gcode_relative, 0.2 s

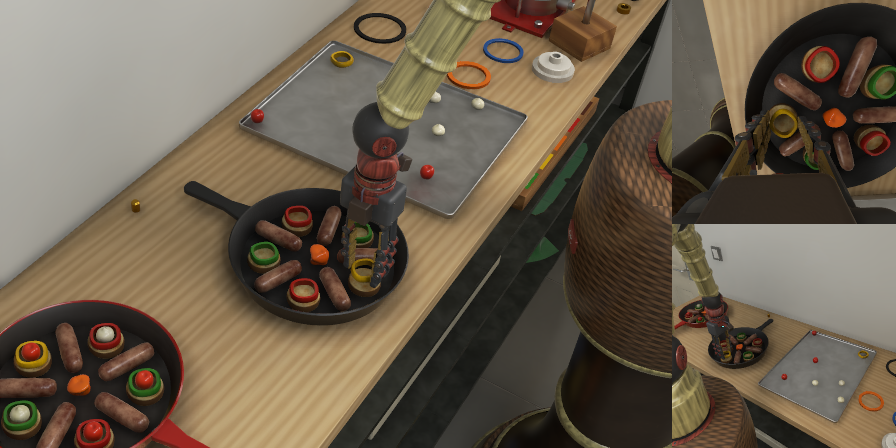R 549 80 58, -1 0 -100, 87 -50 -1, 45. Base. Camera 621 1237 1226, -1 -73 -68, -100 -5 7

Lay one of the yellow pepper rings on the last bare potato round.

G91 G1 X0.1 Y0.3 Z-7.8 A0.0 B0.0 C0.0 S42.0
